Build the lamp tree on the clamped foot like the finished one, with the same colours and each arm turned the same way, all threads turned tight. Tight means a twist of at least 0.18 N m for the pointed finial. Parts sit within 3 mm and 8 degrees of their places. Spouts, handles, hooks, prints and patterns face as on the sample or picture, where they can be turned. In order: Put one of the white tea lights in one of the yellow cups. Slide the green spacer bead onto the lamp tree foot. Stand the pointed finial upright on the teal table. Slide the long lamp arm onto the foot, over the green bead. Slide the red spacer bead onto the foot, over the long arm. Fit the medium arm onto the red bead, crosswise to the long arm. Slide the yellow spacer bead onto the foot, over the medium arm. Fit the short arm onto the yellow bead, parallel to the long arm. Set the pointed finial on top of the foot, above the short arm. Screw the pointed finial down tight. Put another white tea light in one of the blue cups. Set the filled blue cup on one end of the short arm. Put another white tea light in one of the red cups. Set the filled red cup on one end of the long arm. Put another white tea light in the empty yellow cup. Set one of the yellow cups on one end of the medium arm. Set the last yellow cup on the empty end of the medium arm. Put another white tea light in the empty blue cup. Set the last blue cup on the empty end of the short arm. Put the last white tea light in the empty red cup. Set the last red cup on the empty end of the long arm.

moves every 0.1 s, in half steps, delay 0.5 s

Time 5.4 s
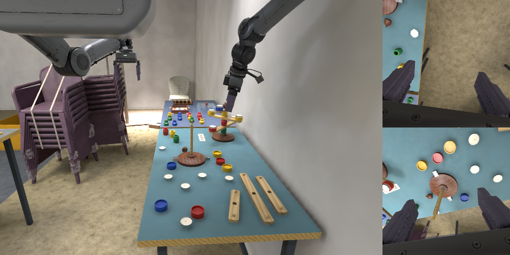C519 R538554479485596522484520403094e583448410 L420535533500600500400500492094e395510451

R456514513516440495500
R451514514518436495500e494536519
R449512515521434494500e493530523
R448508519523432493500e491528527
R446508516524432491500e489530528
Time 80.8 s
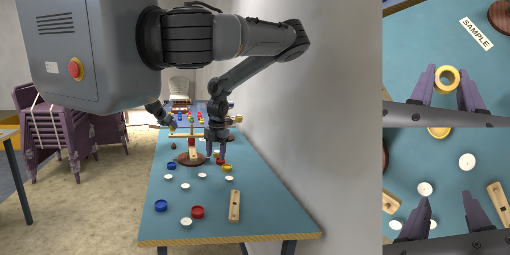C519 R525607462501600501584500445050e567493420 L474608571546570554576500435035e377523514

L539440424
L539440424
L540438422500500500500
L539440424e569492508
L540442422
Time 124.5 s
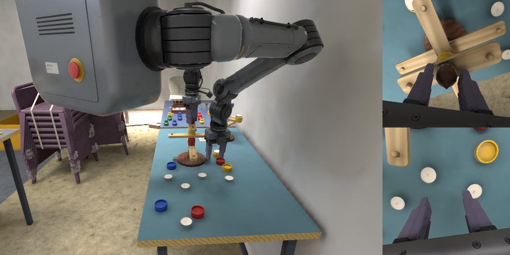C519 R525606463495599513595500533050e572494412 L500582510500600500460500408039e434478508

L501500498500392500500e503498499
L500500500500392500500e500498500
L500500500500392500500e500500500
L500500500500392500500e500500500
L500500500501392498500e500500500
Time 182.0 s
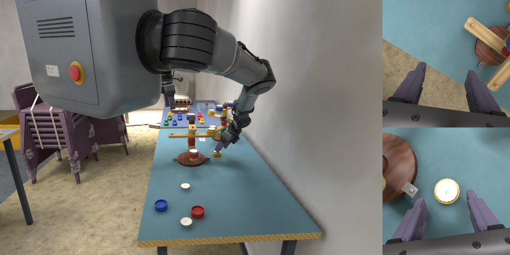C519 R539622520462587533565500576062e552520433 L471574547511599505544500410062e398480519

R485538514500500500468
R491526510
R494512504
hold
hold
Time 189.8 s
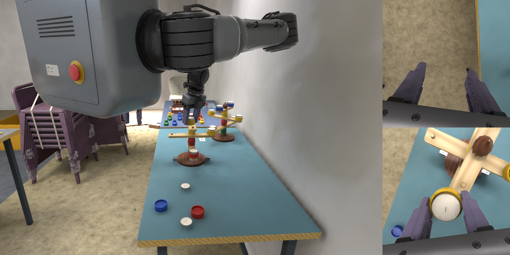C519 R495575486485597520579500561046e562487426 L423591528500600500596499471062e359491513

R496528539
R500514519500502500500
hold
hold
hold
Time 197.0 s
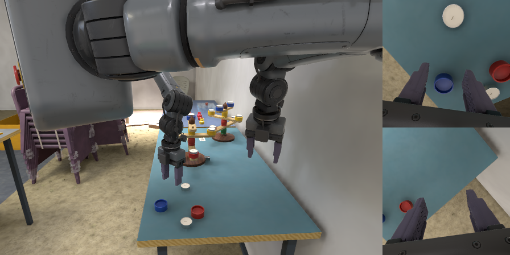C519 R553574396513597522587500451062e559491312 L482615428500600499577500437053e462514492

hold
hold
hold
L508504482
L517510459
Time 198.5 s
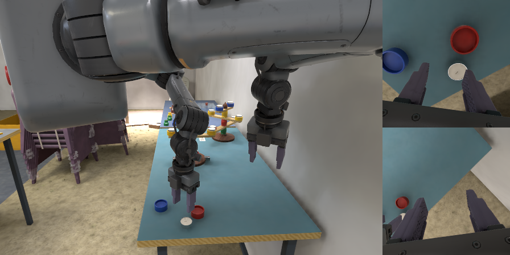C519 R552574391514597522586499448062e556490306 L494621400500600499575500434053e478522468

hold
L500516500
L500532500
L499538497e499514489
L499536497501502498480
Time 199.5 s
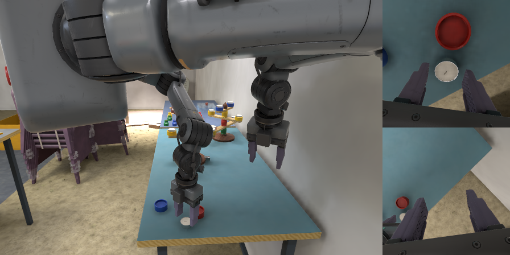C519 R552574391514597522586500448062e556491306 L496629396500600499576500435053e480527460

hold
hold
hold
L499484502
L497464503
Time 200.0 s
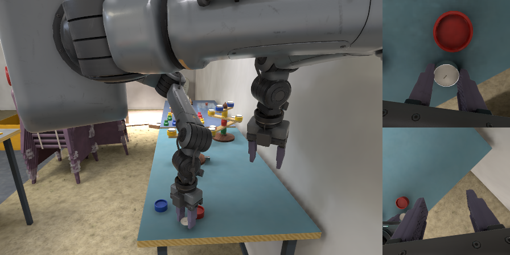C519 R552574391514597522586500448062e556491306 L496632396500600500575499434037e479528459

L481448515
L457442528
L440448542
L430464549e482468555
L425490551e477478551
L428512548e469500549
L444520537e471512537
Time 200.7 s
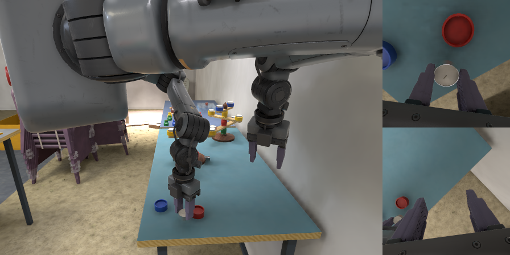C519 R552574391514597522586499448062e556491306 L493623398501600499575499434037e479525463

L463516524e479510525
L484508510
L495504503
hold
hold
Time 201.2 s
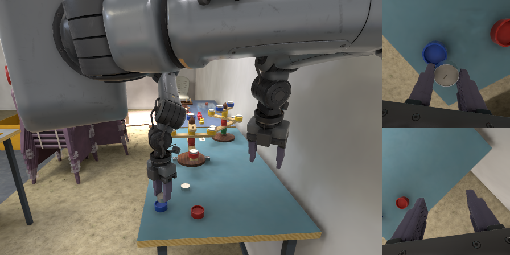C519 R552574391514597522586500448062e556490306 L474619411500600500575499434037e473519478

L506510506
L513522513
L511526512500498500500
L508526509
L504520506
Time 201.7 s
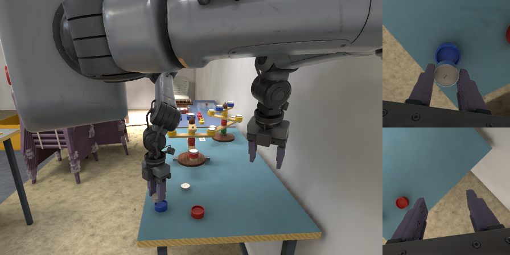C519 R552574391514597522586500448062e556490306 L470620413500600500575500434037e470521481

L501514503
L500510500
L500508500
hold
hold
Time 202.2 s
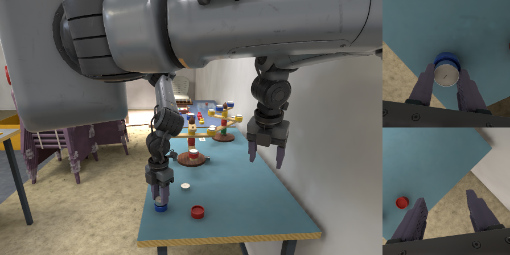C519 R552574391514597522586500448062e556490306 L473626416500600500576500435037e468523482

L500500500502500501525
hold
hold
hold
hold
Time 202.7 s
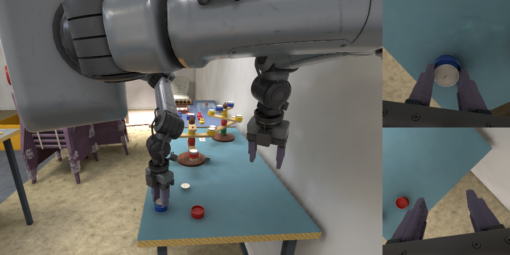C519 R552574391514597522586500448062e556490306 L473628416500600500576500435037e468525482

hold
hold
hold
L500516500
L502528501498500499469
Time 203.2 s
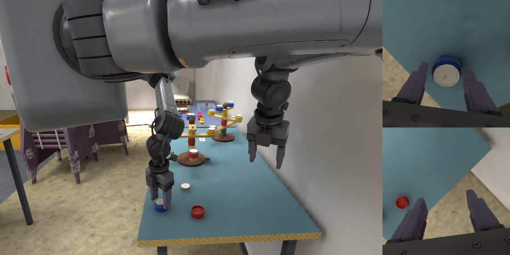C519 R552574391514597522586500448062e556490306 L473628416500600501576500435062e468525481

L500522500
L499512502
hold
hold
hold
hold
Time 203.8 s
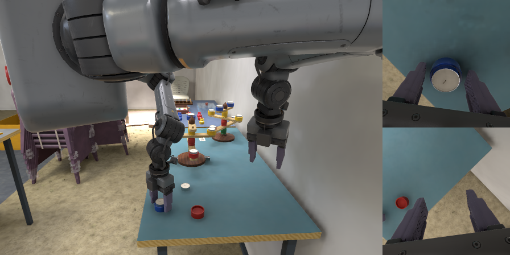C519 R552574391514597522586500448062e556490306 L473632416500600500576500435062e467527481

hold
L500482500
L503462505
L510444526e503450524
L516434547e491436541
L523432564
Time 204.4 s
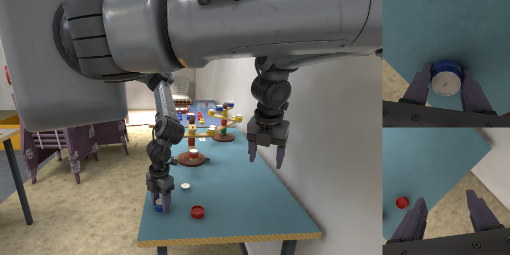C519 R552574391514597522586500448062e556490306 L473633416500600500576500435046e467528481

L525434573
L527436574
L527436574
L526436576
L526438576
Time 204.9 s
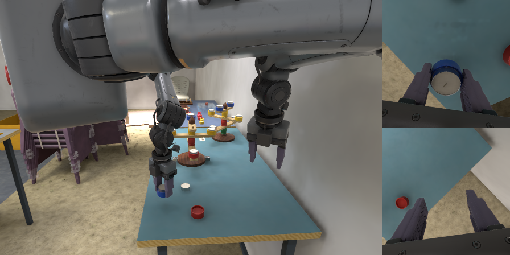C519 R552574391514597522586500448062e556491306 L475620423500600500576499435046e466518487

L526438576
L528438576
L528438576e456450519
L528440576e460452514
L527442578
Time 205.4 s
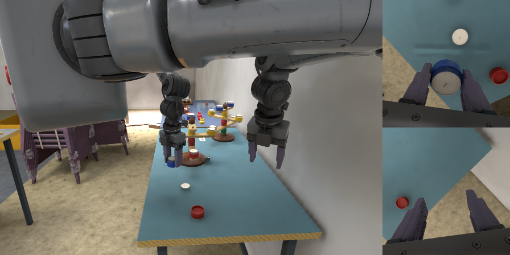C519 R552574391514597522586500448062e556490306 L483602444500600500576499435046e454500501

L527444580
L525454584
L522468583
L516484566
L511494545
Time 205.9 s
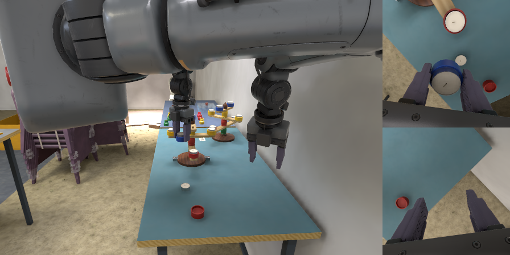C519 R552574391514597522586500448062e556491306 L490584466500600500576499435046e440486509

L505500523
hold
hold
hold
L510506509
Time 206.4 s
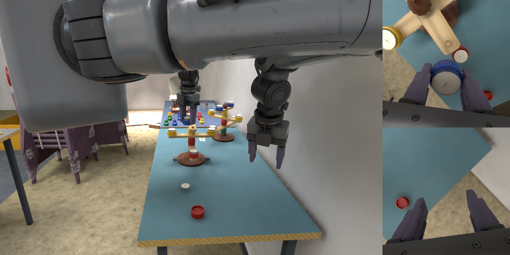C519 R552574391514597522586500448062e556491306 L496575486500600499576499435046e432481511

L517512518501500503500
L522518522
L522522522e518506495
L514520515501500498500e509506499
L506514506e502506501
L499514502e500502500
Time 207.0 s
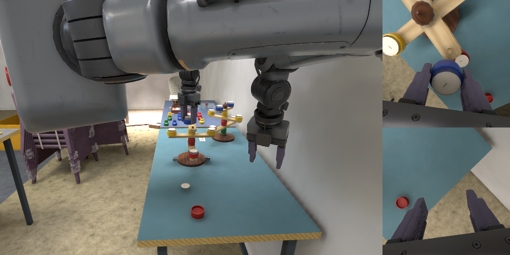C519 R552574391514597522586500448062e556491306 L497576489501600500576499435046e432481511

L498510499e503502499
L500510500
L500514500
L498516499
L500516500
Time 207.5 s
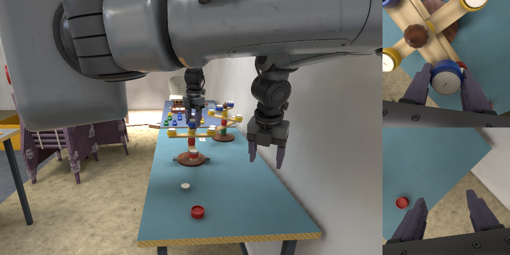C519 R552574391514597522586499448062e556490306 L502581493500600500576500435046e436483510

L500514500
hold
hold
L500506500
L500500500
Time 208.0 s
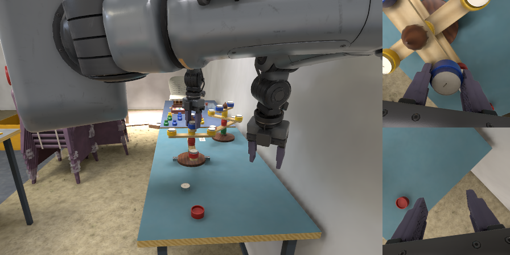C519 R552574391514597522586500448062e556491306 L502583493500600500576500435046e437484510

L500498500
hold
hold
L500498500500500500516
hold
hold
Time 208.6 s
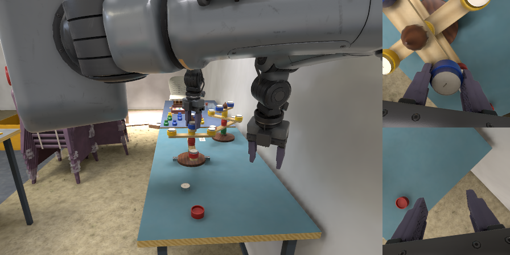C519 R552574391514597522586500448062e556491306 L502583493500600500576500435046e436484510

hold
hold
hold
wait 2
L489496488
L479490474
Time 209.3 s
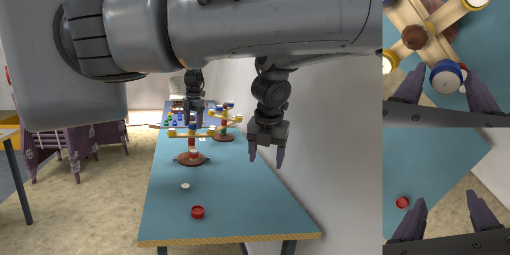C519 R552574391514597522586500448062e556490306 L502583493500600500576500435062e436484510

L472488464
L469492454500504500491
L477516440500512500500
L487544429499520502500
L496564427499524502500
L501570433500524500500e547536484
L499572437500524500500e549538480
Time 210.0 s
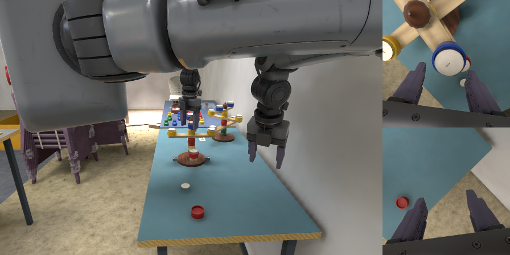C519 R552574391514597522586500448062e556491306 L497581487500600500575500434062e434483511

L499574439500526500500e550542476
L499576437498526499500e547546473
L499576439498526499500e548548467
L500574441500524500500
L499568445500522500500
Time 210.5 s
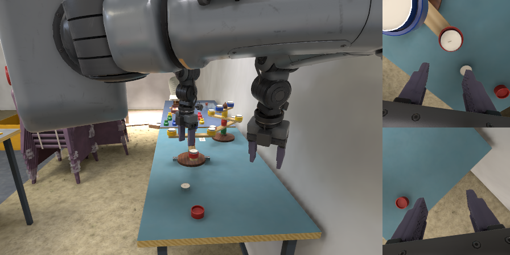C519 R552574391514597522586499448062e556491306 L494595469500600501561501421053e442490508

L500550456500518500500
L500534473500512500500
L499518489
hold
hold
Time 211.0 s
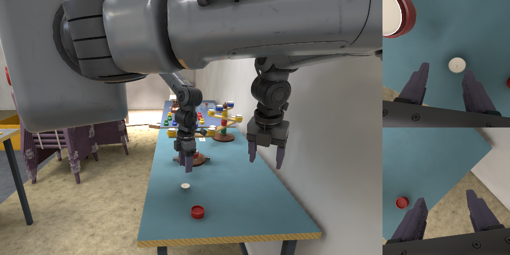C519 R552574391514597522586499448062e556491306 L494616451499600500540501408053e456503500

hold
L503516499499500497500
L503532499
L498540499
L500536500500502500480
L500526500
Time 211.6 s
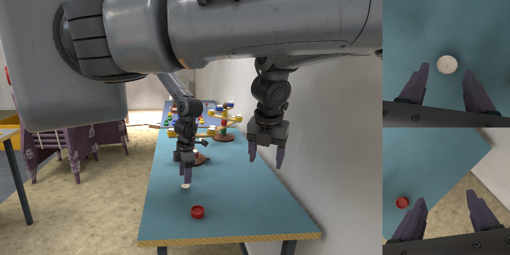C519 R552574391514597522586500448062e556491306 L494623446499600500533501406053e461509495

L500512500
L500504500
hold
hold
hold
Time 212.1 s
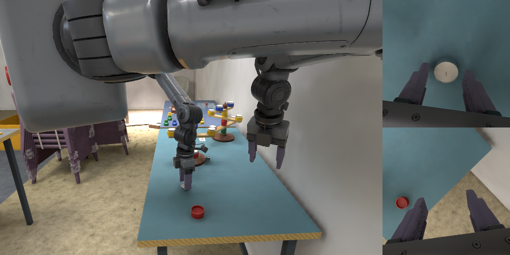C519 R552574391514597522586499448062e556491306 L494630446500600500533500405053e461514494

hold
L500486500
L501468496
L505452477500504500500
L510446455500510500500e526468483
L516450432500514500500e543470465
L518460420500514500500
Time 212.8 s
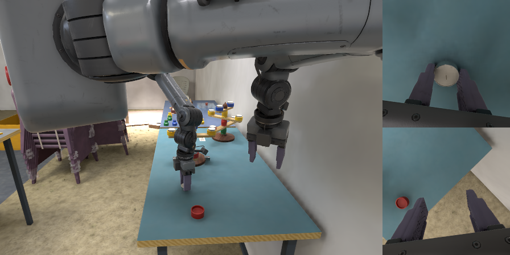C519 R552574391514597522586500448062e556491306 L494632446500600500532500405037e461515493

L518476413500516500500
L518492411500518500500
L518508411500518500500
L518518420500516500500
L513518439500510500500
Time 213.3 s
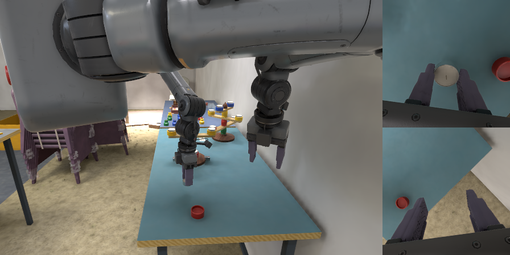C519 R552574391514597522586499448062e556490306 L497619435501600500525500403037e466508490

L508512463500506500500
L504506482500504500500
hold
hold
L499500502
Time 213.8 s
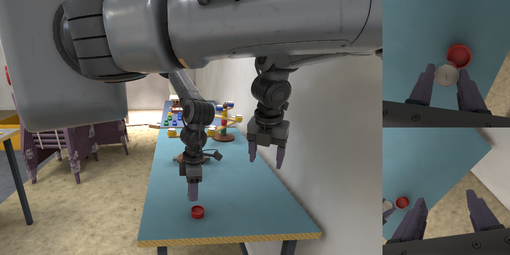C519 R552574391514597522586499448062e556491306 L501619411500600500509500400037e479512472

hold
hold
L508512501
L516522501
L516526501501500498500
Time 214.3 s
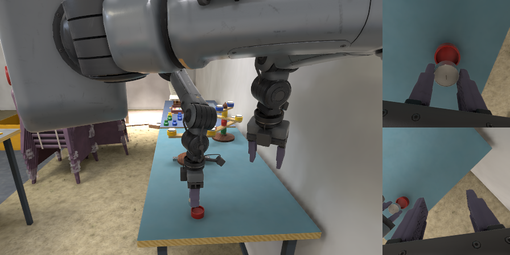C519 R552574391514597522586500448062e556491306 L502620408500600500507500400037e481513467

L513526500
L506520500
L502512501
L500510500
L498508499
L498504499
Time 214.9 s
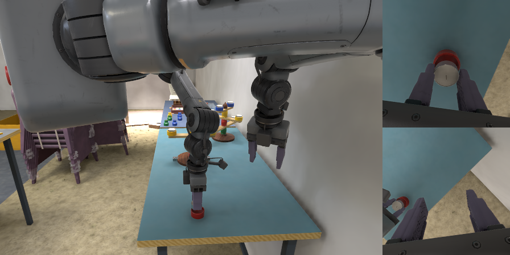C519 R552574391514597522586499448062e556491306 L505624408501600500507500400037e481516466

hold
hold
hold
L500500500500500500525
hold
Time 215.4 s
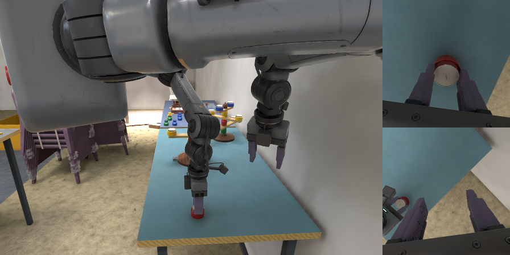C519 R552574391514597522586500448062e556491306 L506628408501600500507500400037e481518464

hold
hold
hold
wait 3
L502504501501500492500
L502510501500500481500
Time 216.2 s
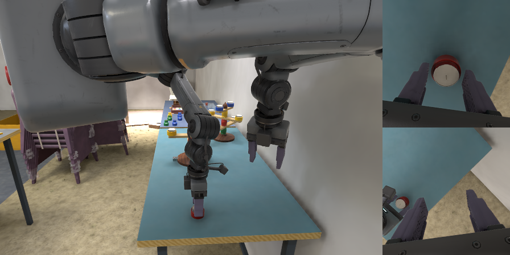C519 R552574391514597522586500448062e556491306 L505628408501600500507500400060e481518464

L500512500501500477500
L498510499503500478500
L500510500500500479500
L502510501500500479469e496504505
L502510501
L501506498
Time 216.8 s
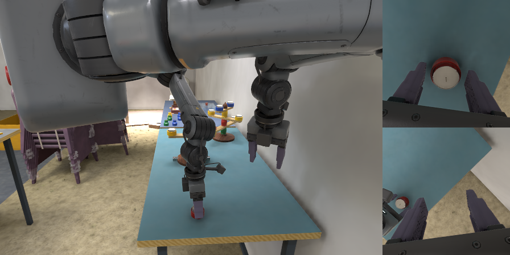C519 R552574391514597522586500448062e556491306 L506630408510599500507500400062e480519466

hold
L500502500
hold
hold
hold
